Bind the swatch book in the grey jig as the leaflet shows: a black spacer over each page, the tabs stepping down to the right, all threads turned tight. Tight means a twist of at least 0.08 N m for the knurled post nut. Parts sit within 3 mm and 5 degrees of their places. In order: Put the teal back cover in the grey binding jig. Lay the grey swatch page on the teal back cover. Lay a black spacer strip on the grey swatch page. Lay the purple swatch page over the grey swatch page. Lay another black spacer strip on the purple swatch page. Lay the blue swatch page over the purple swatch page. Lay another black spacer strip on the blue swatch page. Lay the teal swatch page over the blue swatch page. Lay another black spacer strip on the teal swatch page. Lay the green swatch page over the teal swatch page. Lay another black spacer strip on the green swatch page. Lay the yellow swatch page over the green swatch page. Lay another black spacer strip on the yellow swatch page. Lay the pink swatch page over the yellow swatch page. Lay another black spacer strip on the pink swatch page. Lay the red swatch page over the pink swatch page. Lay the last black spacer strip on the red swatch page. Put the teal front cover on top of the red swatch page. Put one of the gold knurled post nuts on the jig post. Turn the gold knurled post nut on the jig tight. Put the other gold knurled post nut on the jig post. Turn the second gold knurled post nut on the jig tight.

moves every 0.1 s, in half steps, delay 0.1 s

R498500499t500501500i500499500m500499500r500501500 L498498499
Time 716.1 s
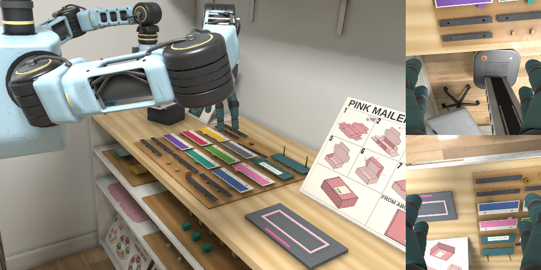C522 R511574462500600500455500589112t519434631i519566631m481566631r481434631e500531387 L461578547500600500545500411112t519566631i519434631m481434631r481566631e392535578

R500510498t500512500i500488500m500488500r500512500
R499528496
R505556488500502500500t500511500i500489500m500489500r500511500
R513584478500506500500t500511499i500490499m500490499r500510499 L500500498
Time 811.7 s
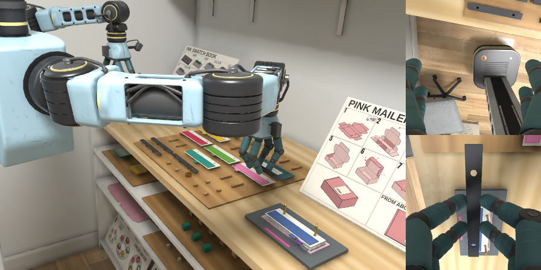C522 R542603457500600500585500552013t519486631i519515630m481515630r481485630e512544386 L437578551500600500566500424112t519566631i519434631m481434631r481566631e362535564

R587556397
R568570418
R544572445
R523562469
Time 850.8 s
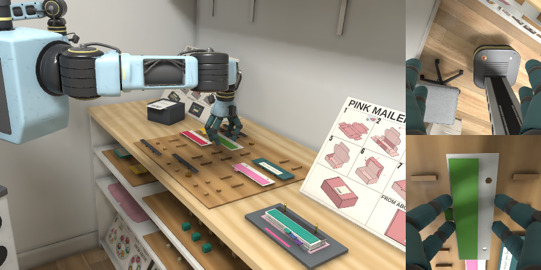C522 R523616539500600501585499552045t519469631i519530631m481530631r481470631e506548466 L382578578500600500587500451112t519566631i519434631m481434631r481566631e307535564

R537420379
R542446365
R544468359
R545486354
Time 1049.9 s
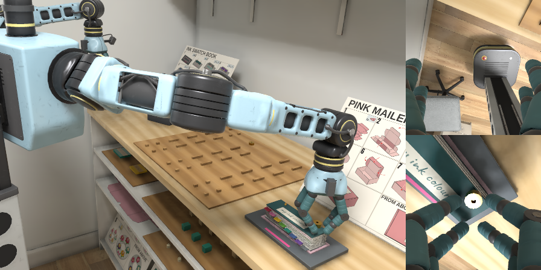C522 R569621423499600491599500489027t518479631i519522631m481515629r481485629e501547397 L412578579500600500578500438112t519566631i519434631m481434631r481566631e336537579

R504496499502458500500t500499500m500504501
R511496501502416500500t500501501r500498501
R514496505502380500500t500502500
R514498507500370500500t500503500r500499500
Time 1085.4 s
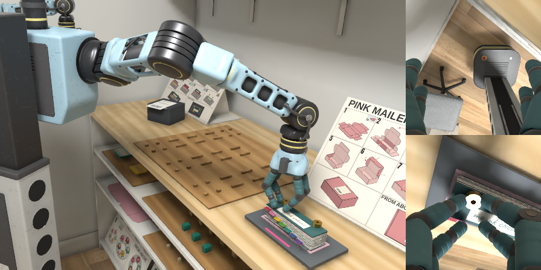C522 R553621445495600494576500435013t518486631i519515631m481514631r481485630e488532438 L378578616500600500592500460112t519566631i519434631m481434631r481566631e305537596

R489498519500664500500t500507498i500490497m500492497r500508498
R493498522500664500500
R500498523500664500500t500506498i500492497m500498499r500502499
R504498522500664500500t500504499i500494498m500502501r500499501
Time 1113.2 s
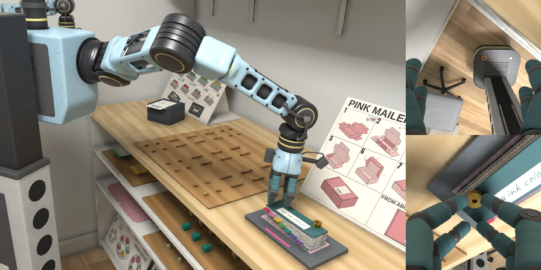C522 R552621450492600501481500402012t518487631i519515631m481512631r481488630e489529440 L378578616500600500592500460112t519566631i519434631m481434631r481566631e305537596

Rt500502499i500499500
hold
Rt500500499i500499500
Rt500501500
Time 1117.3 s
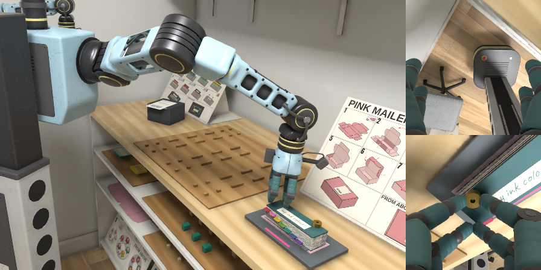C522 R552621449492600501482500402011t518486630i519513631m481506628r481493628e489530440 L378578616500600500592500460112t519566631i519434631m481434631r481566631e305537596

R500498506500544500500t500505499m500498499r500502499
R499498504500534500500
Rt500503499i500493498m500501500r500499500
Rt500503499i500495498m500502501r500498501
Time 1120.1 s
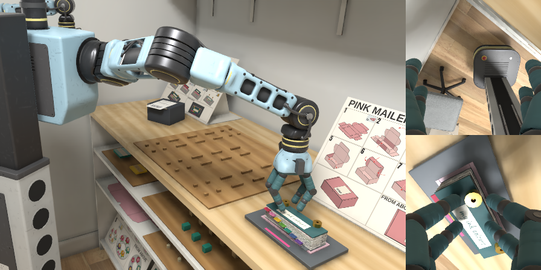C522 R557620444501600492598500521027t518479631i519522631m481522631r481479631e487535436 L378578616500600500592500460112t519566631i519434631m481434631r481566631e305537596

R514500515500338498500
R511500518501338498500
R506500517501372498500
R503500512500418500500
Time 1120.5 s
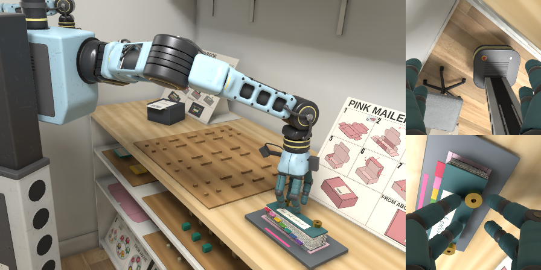C522 R560620446507600496548500588027t518479631i519522631m481522631r481479631e486538435 L378578616500600500592500460112t519566631i519434631m481434631r481566631e305537596

hold
hold
hold
R498498499
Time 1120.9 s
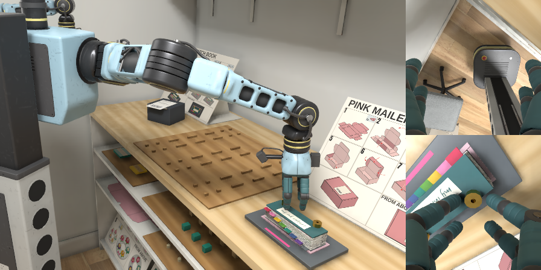C522 R561621448508600499515500599027t518479631i519522631m481522631r481479631e486540435 L378578616500600500592500460112t519566631i519434631m481434631r481566631e305537596

hold
Rt500503500i500498500m500497500r500502500
Rt500506500i500495500m500495500r500504500
R498500499m500495500
Rt500505500i500495500m500495500r500504500
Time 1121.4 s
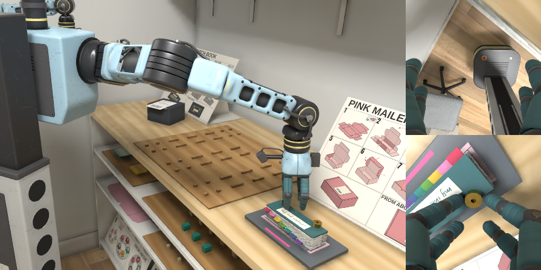C522 R561621448508600499515500599020t518483631i519519631m481519631r481481631e486540435 L378578616500600500592500460112t519566631i519434631m481434631r481566631e305537596

Rt500501500i500495500m500496500r500504500
Rt500502499i500499500m500498499r500501500
Rt500505498i500493498m500494498r500505498
R500500498500510500500t500509496i500488495m500489495r500510496
R499500496500522500500t500510496i500486494m500487495r500512495
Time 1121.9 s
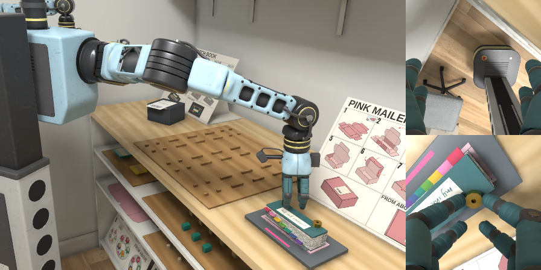C522 R561621448508600498515500599016t518485631i519517631m481514630r481485630e486540435 L378578616500600500592500460112t519566631i519434631m481434631r481566631e305537596

R497498495500534500500m500491496
R496498493500540498500t500510497i500486495
R496498493500542498500
R496498493500542498500
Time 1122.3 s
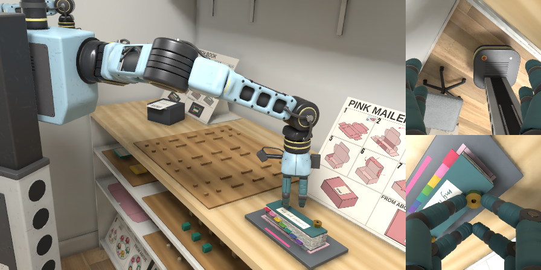C522 R561621447507600497528500596014t518486630i519516630m481505627r481492627e486539435 L378578616500600500592500460112t519566631i519434631m481434631r481566631e305537596

R497498495500534500500
hold
Rt501508497i500487495m500497499r500503499
hold
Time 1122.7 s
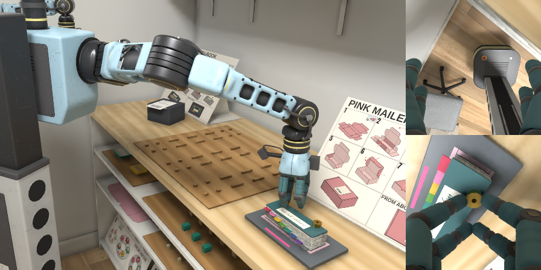C522 R560621446507600496546501589013t518486631i519516631m481505627r481492627e486538435 L378578616500600500592500460112t519566631i519434631m481434631r481566631e305537596

Ri500488495m500498499
Rt500508497
Rm500498499r500502499
R498498499502508500500
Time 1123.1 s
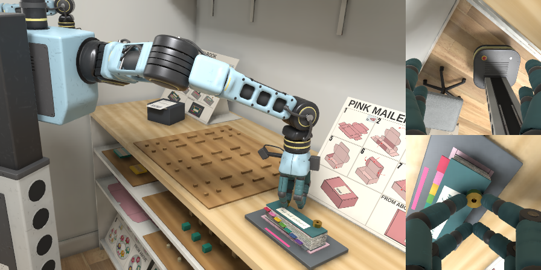C522 R560621446507600496547501588014t519486631i519516631m481506627r481492628e486538435 L378578616500600500592500460112t519566631i519434631m481434631r481566631e305537596

R497498497502518500500
R497498495500526500500
R495500495500530500500
R495498495500532500500
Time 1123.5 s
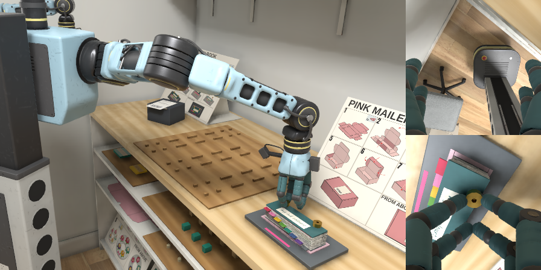C522 R560621446506600496555500584014t519486631i519516631m481506627r481492628e486538435 L378578616500600500592500460112t519566631i519434631m481434631r481566631e305537596

R495498495500532498500
R497498497500526498500
hold
R498498499500508500500
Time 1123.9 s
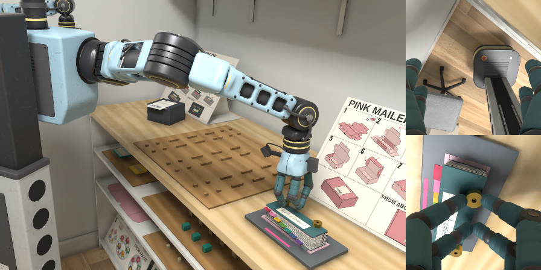C522 R560621445506600494567500574014t518486631i519516631m481506627r481492628e486537436 L378578616500600500592500460112t519566631i519434631m481434631r481566631e305537596

hold
hold
hold
R498500499500510500500
R497500497500520500500
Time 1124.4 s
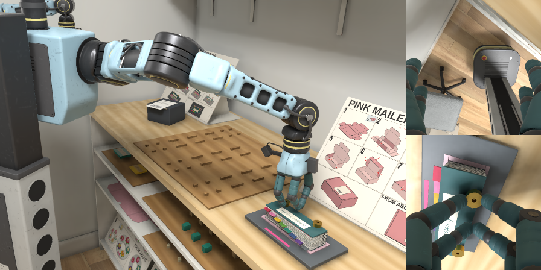C522 R559621445506600494569500573014t518486631i519516631m481506627r481492628e486537436 L378578616500600500592500460112t519566631i519434631m481434631r481566631e305537596

R495498497500528500500e500504498
R495498497500532500500
R495498497500532500500
R495498497500530498500
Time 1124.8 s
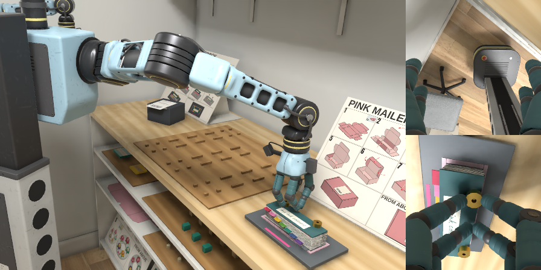C522 R559621445505600493577501564014t518486631i519516631m481506627r481492628e487537436 L378578616500600500592500460112t519566631i519434631m481434631r481566631e305537596

R495498497500522498500
hold
hold
hold
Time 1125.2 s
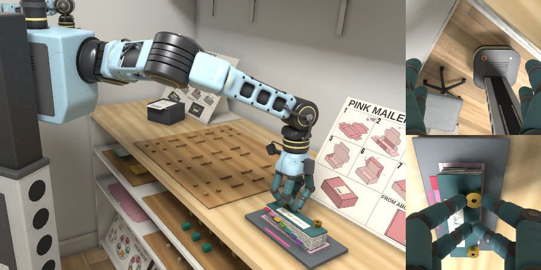C522 R559621445504600493584500553014t518486631i519516631m481506627r481492628e486537436 L378578616500600500592500460112t519566631i519434631m481434631r481566631e305537596

R500500498502502500500
hold
hold
R498498499500510500500
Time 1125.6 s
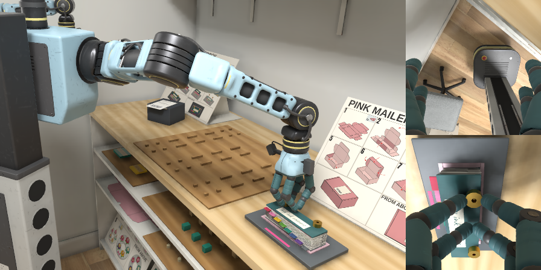C522 R559621445504600493585500553014t518486631i519516631m481506627r481492628e486537436 L378578616500600500592500460112t519566631i519434631m481434631r481566631e305537596

R496498499500520500500
R495498497500528500500
R495498497500532500500
R493498498500532500500
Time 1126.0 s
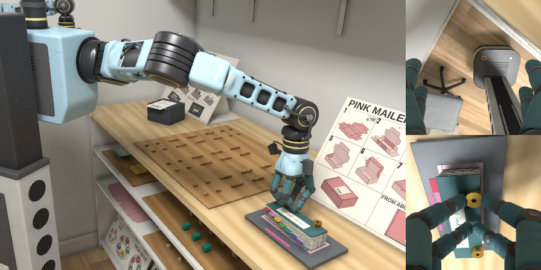C522 R558621444504600493589500546014t518486631i519516631m481506627r481492628e487537436 L378578616500600500592500460112t519566631i519434631m481434631r481566631e305537596

R493500498500530500500
R495500497500522500500
hold
hold
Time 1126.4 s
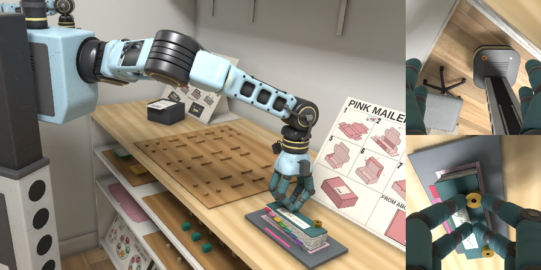C522 R558621444502600492595500531014t518486631i519516631m481506627r481492628e487536436 L378578616500600500592500460112t519566631i519434631m481434631r481566631e305537596

hold
hold
R498498499500510500500
R496498499500520498500i501487495m500497499r500503499
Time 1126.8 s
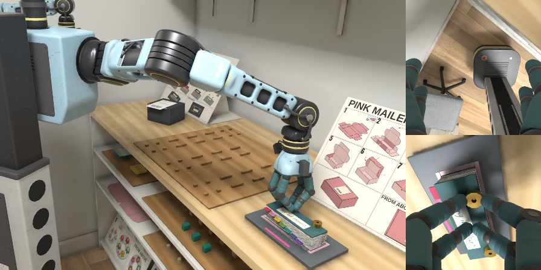C522 R557621444502600492596500529014t518486631i519516631m481506627r481492628e487536436 L378578616500600500592500460112t519566631i519434631m481434631r481566631e305537596

R496498499500528498500
R494498500500532498500
R493498498500534500500
R493498498500532500500
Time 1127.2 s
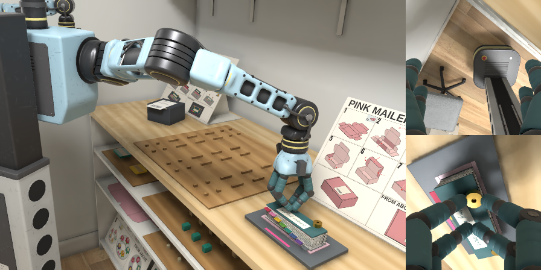C522 R557621444501600492599500515014t518486631i519516631m481506628r481492628e487536436 L378578616500600500592500460112t519566631i519434631m481434631r481566631e305537596

R496500499500524500500
hold
Rt500507497i501488495m500498499r500502499
hold
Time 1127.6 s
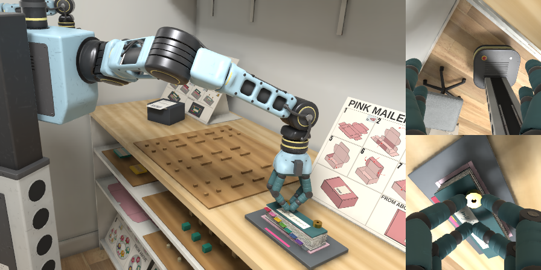C522 R556621444500600492600500503014t518486631i519516631m481506628r481492628e487535437 L378578616500600500592500460112t519566631i519434631m481434631r481566631e305537596

hold
Rt500508497i501487494m500497498r500504498
R498498499500502500500t500509497i501486494m500496498r500505498
R498498499500510500500i501486494
R496498499500520500500i501486494
R494498500500526500500
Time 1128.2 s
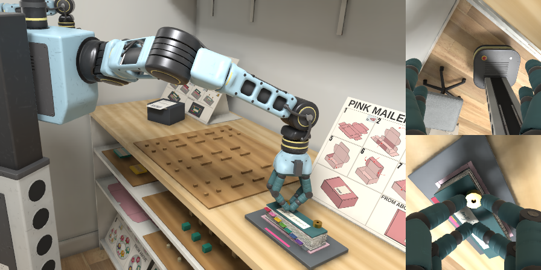C522 R556621444500600492600500502014t518486631i519515630m481505627r481493628e487535437 L378578616500600500592500460112t519566631i519434631m481434631r481566631e305537596

R494498500500530498500
R494498500500532498500
R494498500500532500500
R496498499500524500500
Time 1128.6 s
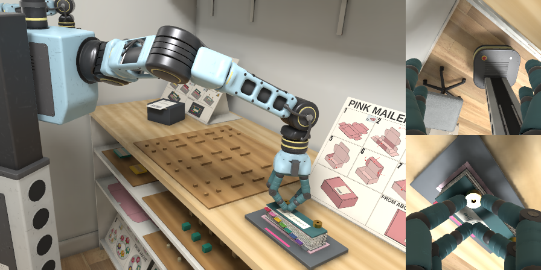C522 R556621444499600492599500487013t518486631i519515630m481505627r481493628e487534437 L378578616500600500592500460112t519566631i519434631m481434631r481566631e305537596

hold
hold
R498498499
hold
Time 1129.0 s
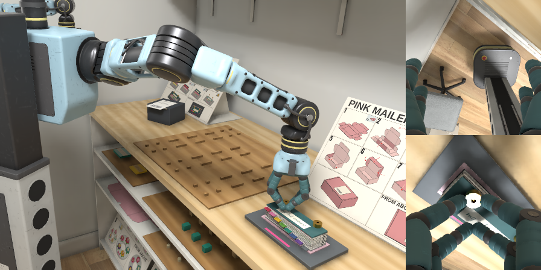C522 R555621444498600492597500477014t518486631i519515630m481505627r481493628e488534437 L378578616500600500592500460112t519566631i519434631m481434631r481566631e305537596

hold
Rt500505499i500493498m500498499r500502499
R498496499t500499500i500499500m500499500r500499500
Rt500498500i500502500m500502500r500498500
Rt500496499i500504499m500504500r500496500
Rt500495500i500506500m500510501r500493501
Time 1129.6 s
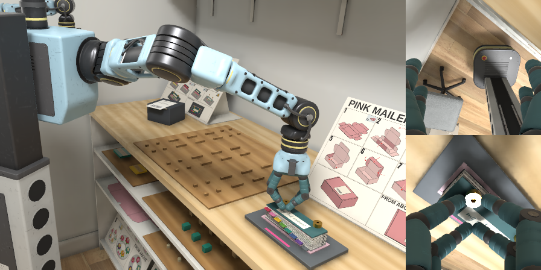C522 R555621444498600492597500477017t518484631i519517631m481506628r481491628e488534437 L378578616500600500592500460112t519566631i519434631m481434631r481566631e305537596

R498496500500492500500t500495500m500511502r500491502
R504496499502452500500i500502501m500510503r500491503
R512496499502406500500t501499500m500507502
R517496502502370500500m500505501r500496501
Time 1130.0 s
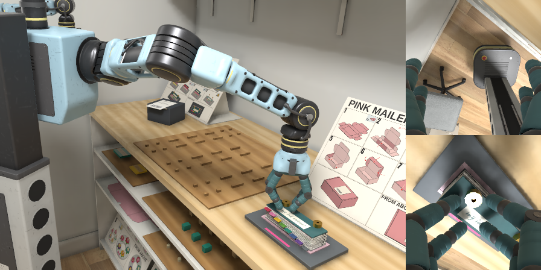C522 R555620444498600492598500482027t518478631i519522631m481516629r481483629e487534437 L378578616500600500592500460112t519566631i519434631m481434631r481566631e305537596

R518498506500352500500m500503501r500497501
R517500510500344500500m500502501
R516502512500350498500
R511502510500388498500
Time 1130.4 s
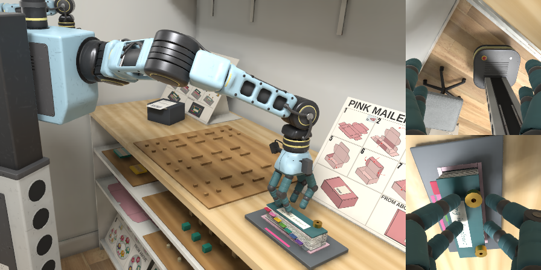C522 R558620445504600493586500552027t519478631i519521631m481521631r481479631e487536436 L378578616500600500592500460112t519566631i519434631m481434631r481566631e305537596

R504500507500434498500
R500500502500470500500
R498498500
hold
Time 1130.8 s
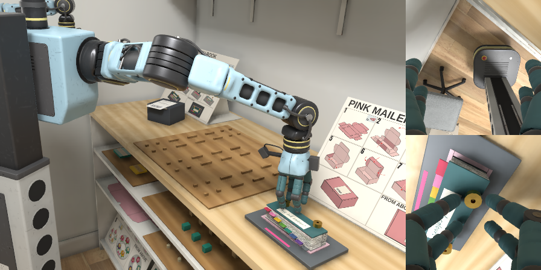C522 R560620446507600495552500585027t519478631i519521631m481521631r481479631e486538435 L378578616500600500592500460112t519566631i519434631m481434631r481566631e305537596

hold
hold
R498500499t500504500i500495500m500495500r500505500
hold
Rt500504500i500495500m500495500r500505500
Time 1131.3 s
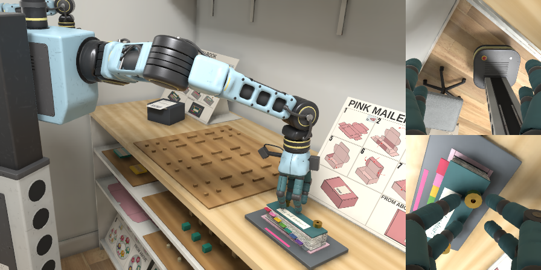C522 R560620446507600496551500586025t519479631i519520631m481521631r481479631e486538435 L378578616500600500592500460112t519566631i519434631m481434631r481566631e305537596

Rt500504500i500495500m500495500r500505500
Rt500502500i500499500m500499500r500501500
R498498499500502500500t500503499i500494498m500495498r500505498
R497500497500512500500t500506498i500489496m500490496r500510496
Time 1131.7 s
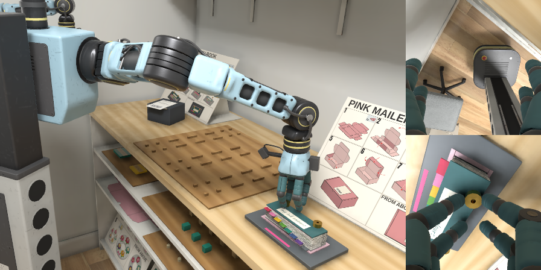C522 R560621446507600496551500586017t519483631i519517632m481515631r481485631e486538435 L378578616500600500592500460112t519566631i519434631m481434631r481566631e305537596

R497500495500526500500t500508496i500485493m500487494r500513494
R494498493500536500500t500508497i500486494
R494498493500542500500t500509497i500485494m500493497r500507497
R494498493500542500500
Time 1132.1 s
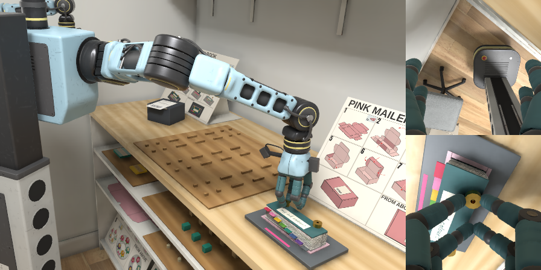C522 R560621446506600495561500579014t519485630i519515630m481506627r481494627e486538435 L378578616500600500592500460112t519566631i519434631m481434631r481566631e305537596

R494498493500542498500
R495498495500530498500
hold
hold
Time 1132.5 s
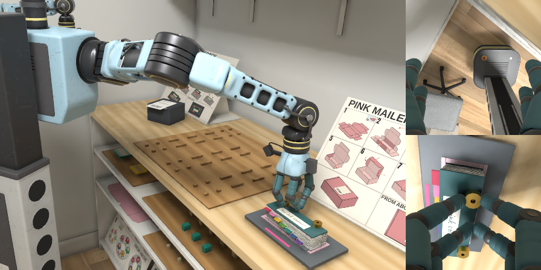C522 R559621445505600494576500565014t519485630i519515631m481506627r481494627e487537436 L378578616500600500592500460112t519566631i519434631m481434631r481566631e305537596

hold
hold
hold
R497498497500510500500
R495498497500520500500
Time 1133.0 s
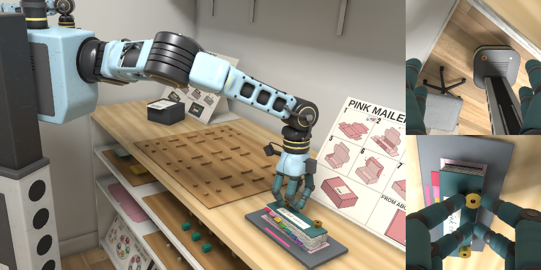C522 R559621445505600493577500564014t519485630i519515631m481506627r481494627e487537436 L378578616500600500592500460112t519566631i519434631m481434631r481566631e305537596

R495498495500528500500
R493498496500532500500
R493498496500532500500
R493498496500532500500
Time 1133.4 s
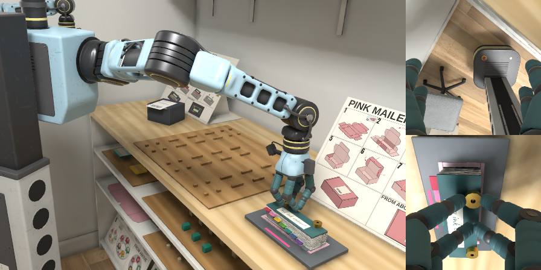C522 R559621445504600493585500552014t519485630i519515631m481506627r481494627e487536436 L378578616500600500592500460112t519566631i519434631m481434631r481566631e305537596

hold
hold
R498498499502506500500
hold
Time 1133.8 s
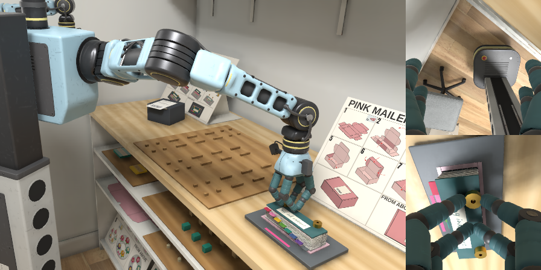C522 R558621444503600492591500542014t519485630i519515631m481506627r481494627e487536436 L378578616500600500592500460112t519566631i519434631m481434631r481566631e305537596

hold
hold
R497498497500510500500
R495498497500520500500
R493498498500528500500
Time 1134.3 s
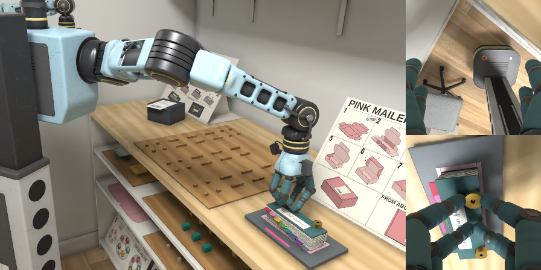C522 R558621444503600493591500541014t519485630i519515631m481506627r481494627e487536436 L378578616500600500592500460112t519566631i519434631m481434631r481566631e305537596

R493498498500532500500
R493498496500532500500
R493498496500530500500
R495498497500522498500
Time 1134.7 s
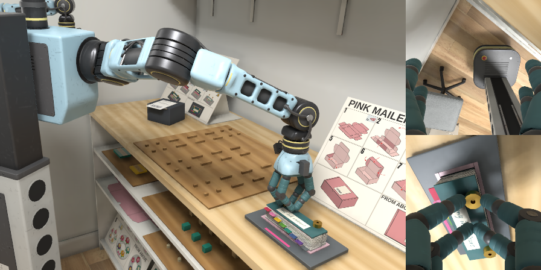C522 R557621444502600492596500527015t519484630i519515631m481506627r481494627e487535436 L378578616500600500592500460112t519566631i519434631m481434631r481566631e305537596

R495498497500514498500
hold
hold
hold
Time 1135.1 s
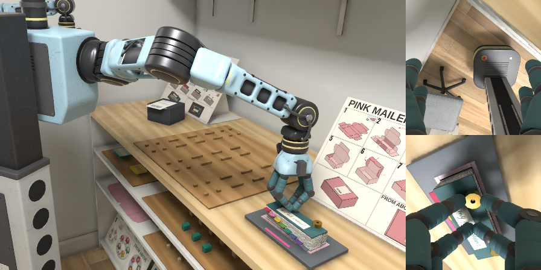C522 R557621444502600492599500517014t519484630i519515631m481506627r481494627e487535437 L378578616500600500592500460112t519566631i519434631m481434631r481566631e305537596

hold
R498498499500510500500
R495498497500520500500
R493498498500528500500
R493498498500530500500
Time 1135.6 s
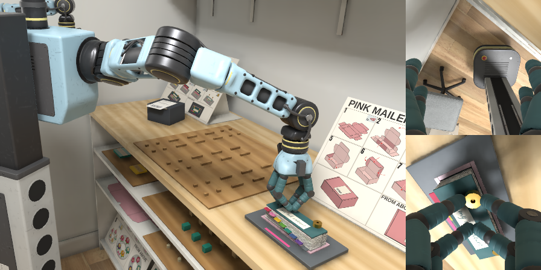C522 R557621444501600492599500513014t519484630i519515631m481506627r481494627e487535437 L378578616500600500592500460112t519566631i519434631m481434631r481566631e305537596

R492498500500532500500e502504500
R494498500500532500500
R494498500500524500500
hold
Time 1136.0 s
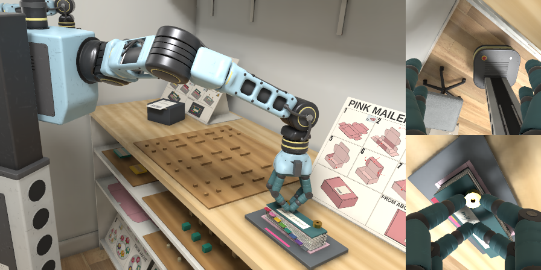C522 R556621444500600492600500497014t518485630i519515631m481506627r481494627e487535437 L378578616500600500592500460112t519566631i519434631m481434631r481566631e305537596

hold
hold
hold
Rt500506498i499489496m500496499r500504499
R498496500t500502500i500496499m500499500r500501500
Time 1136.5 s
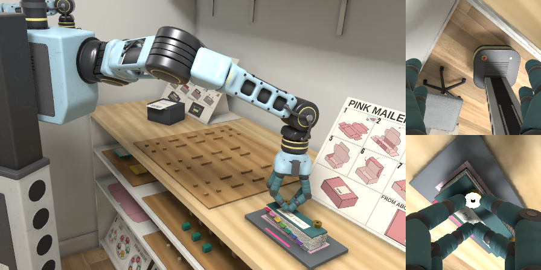C522 R556621444499600492600500491013t518485630i519515631m481506627r481494627e487535437 L378578616500600500592500460112t519566631i519434631m481434631r481566631e305537596

Rt500499500i500501500m500501500r500499500
Rt500497500i500503500m500503500r500497500
Rt500495500i500505500m500505500r500495500
R498496499500494500500
R502496500500464500500t500498500m500507501r500493501
R508494500500428500500t500499500i500502500m500508502r500492502
